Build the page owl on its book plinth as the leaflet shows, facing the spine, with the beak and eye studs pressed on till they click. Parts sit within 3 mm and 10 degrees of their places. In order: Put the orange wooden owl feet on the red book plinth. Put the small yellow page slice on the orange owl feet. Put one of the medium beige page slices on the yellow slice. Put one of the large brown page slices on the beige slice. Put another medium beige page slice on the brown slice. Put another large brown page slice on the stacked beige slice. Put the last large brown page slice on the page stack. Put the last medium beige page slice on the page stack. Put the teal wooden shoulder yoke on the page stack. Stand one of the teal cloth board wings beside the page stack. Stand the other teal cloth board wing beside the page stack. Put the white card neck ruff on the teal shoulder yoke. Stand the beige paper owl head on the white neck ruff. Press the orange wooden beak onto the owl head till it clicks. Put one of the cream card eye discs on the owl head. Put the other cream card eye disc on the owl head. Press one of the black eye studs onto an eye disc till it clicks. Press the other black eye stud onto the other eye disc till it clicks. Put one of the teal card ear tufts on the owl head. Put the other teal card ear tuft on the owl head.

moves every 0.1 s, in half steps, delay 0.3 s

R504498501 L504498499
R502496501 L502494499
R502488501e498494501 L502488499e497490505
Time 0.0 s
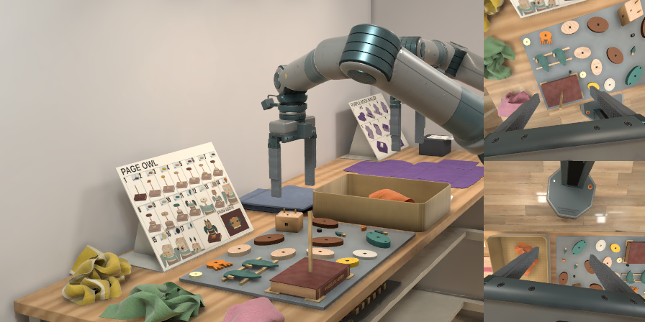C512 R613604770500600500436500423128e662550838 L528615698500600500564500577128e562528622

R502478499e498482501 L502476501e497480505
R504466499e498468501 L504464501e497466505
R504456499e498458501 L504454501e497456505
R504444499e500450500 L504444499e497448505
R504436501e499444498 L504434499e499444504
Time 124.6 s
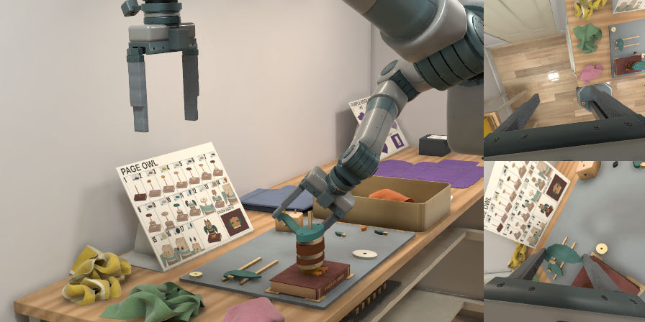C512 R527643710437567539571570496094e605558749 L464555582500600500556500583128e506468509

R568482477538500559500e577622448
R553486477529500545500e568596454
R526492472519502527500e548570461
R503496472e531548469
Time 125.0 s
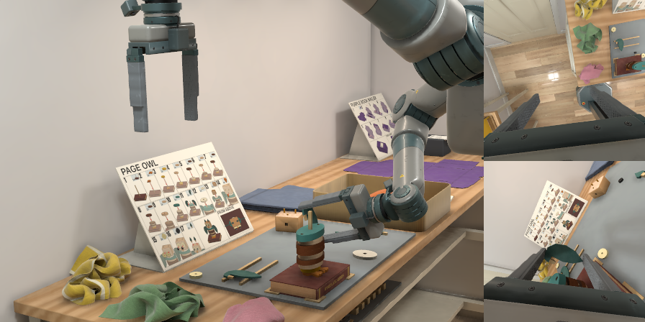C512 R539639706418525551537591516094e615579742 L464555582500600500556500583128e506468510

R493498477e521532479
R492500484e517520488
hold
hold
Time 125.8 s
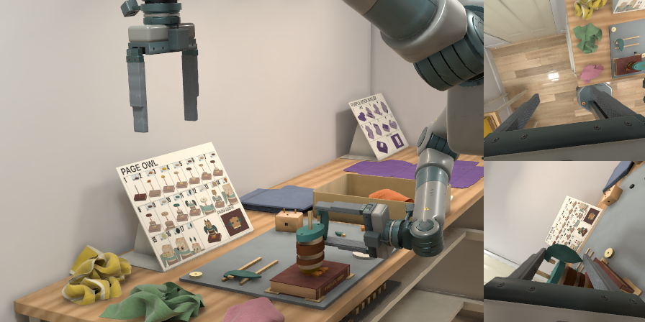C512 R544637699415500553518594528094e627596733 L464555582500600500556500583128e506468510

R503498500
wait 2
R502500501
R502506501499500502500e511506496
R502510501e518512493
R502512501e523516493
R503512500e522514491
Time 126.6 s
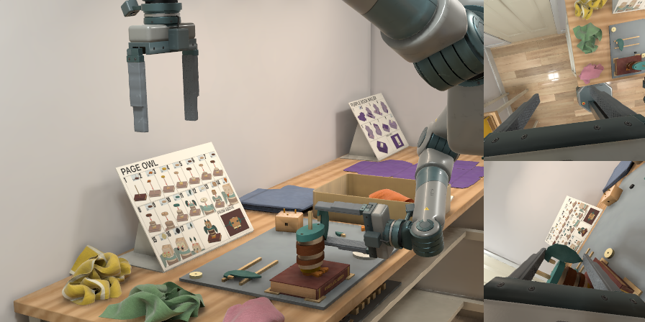C512 R544637700415500553518594528094e627596733 L464555582500600500556500583128e506468510

R503512502e522514491
R503512502e522512491
R503512500e522514491
R503512500e516512492
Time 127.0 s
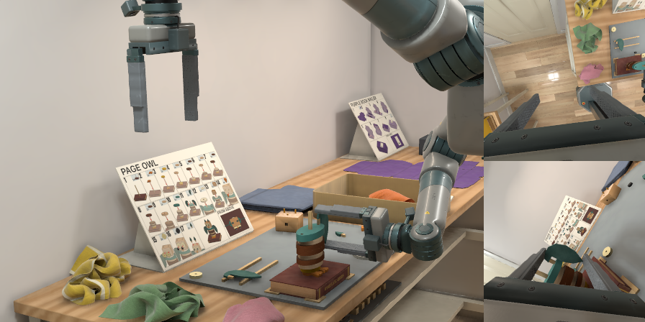C512 R543639700415500553518594528094e630598732 L464555582500600500556500583128e506468510

R503512500
R503510500
hold
hold
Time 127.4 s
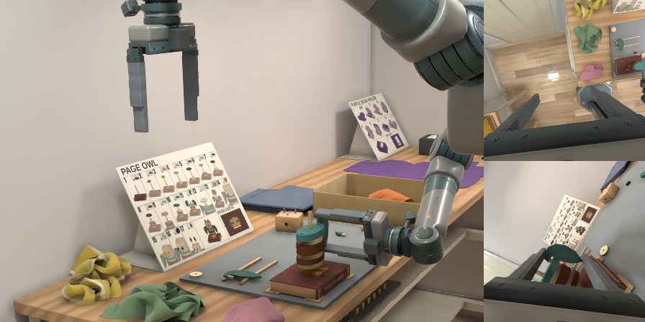C512 R544642700415500553518594528094e634601730 L464555582500600500556500583128e506468510

hold
R502498501500500500510
R502498501500500500508
hold
hold
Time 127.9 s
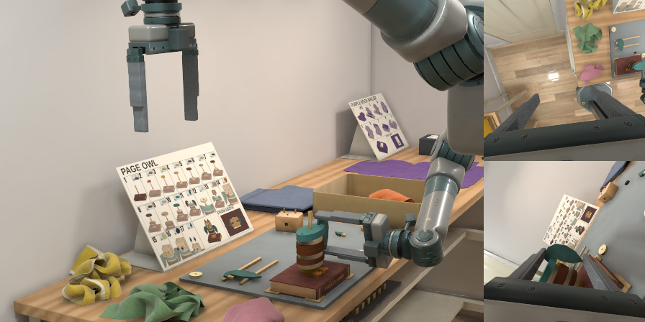C512 R544643700415500553518594528094e634601730 L464555582500600500556500583128e506468510

hold
R507498498
R512500494
R523500487
R532498481e527512491
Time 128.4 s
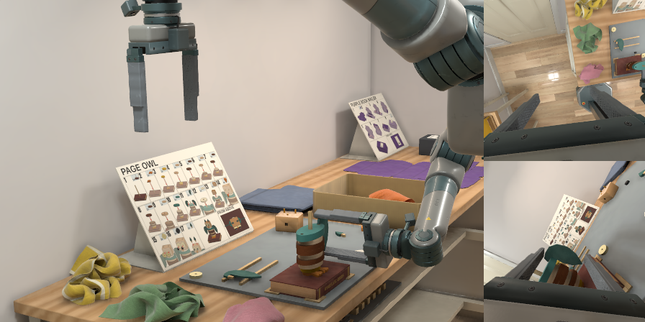C512 R543643700415500553518594528102e634601730 L464555582500600500556500583128e506468510

R537494478e540518488
R536486480e539514492
R527462485e525500504
R515434494e515486517
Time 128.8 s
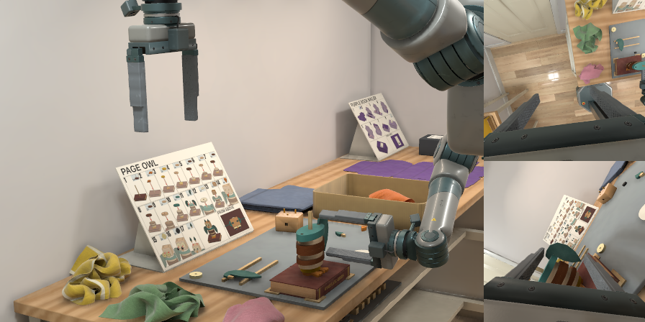C512 R547643697415500553518594528102e636602729 L464555582500600500556500583128e506468510

R506402499e526482522
R503382500
R497372500498500496500
R486374502494500491500
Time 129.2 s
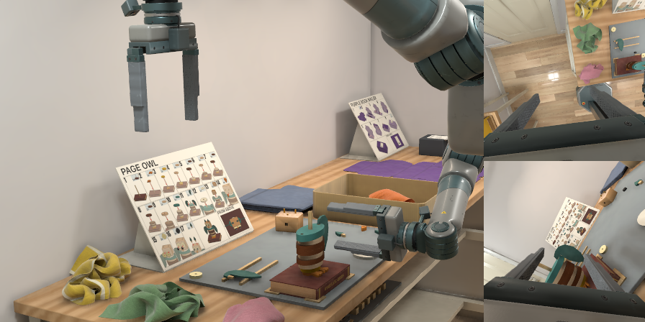C512 R551635695415501553518594528102e642603729 L464555582500600500556500583128e506468510

R461398505485500476500e453464529
R436428504475500463500e425464523
R418464502469500451500e417478507
R412492500464500445500e424498485
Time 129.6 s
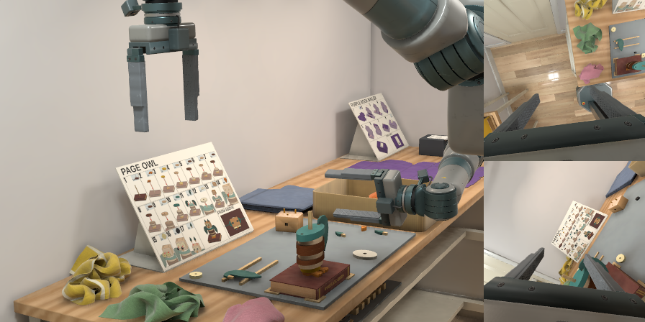C512 R549615695416506553522594525102e644599734 L464555582500600500556500583128e506468510

R411510498462498441500e426514466
R412518496459498438509e413516456
R412530496459498436500e395498460
R410542496457498434500e381480465
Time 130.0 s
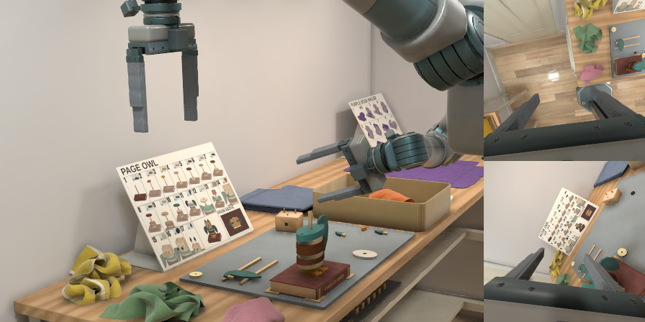C512 R535609696423539550549587509102e631595735 L464555582500600500556500583128e506468510

R411566495457498434500e386470465
R415590493457500434500
R423604492458500440500
R432604493463500446500
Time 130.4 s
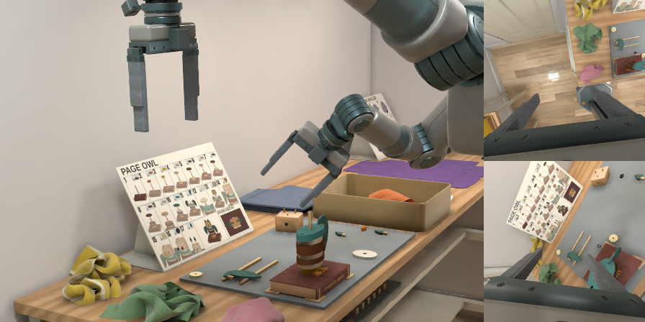C512 R519615696445576535579561491111e614596728 L464555582500600500556500583128e506468510

R439602494468500453500
R448604496473498459500
R455608496477500465500e420470446
R468606499482500474500e436472456
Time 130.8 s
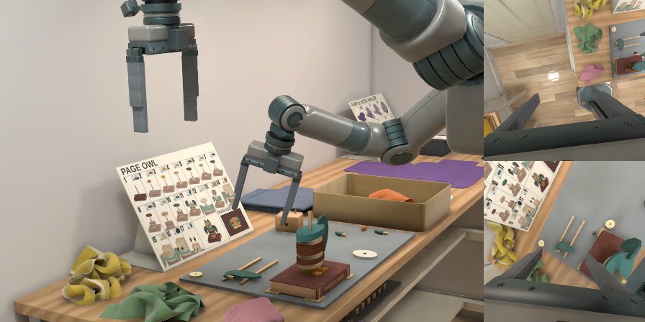C512 R504632695477596515595525480111e596591721 L464555582500600500556500583128e506468510

R482596501489500484500e457484464
R495578504
R502552504
R503526502
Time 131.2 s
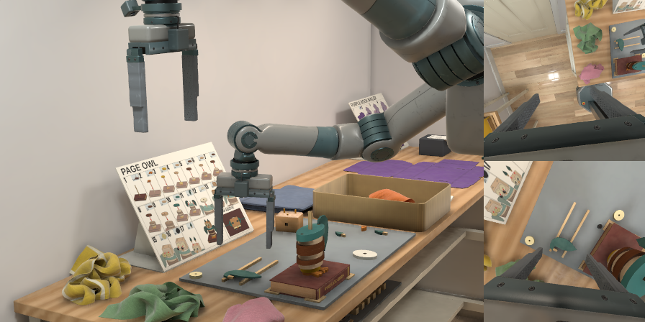C512 R496650694499600500598502479111e582586711 L464555582500600500556500583128e506468510

hold
hold
hold
hold
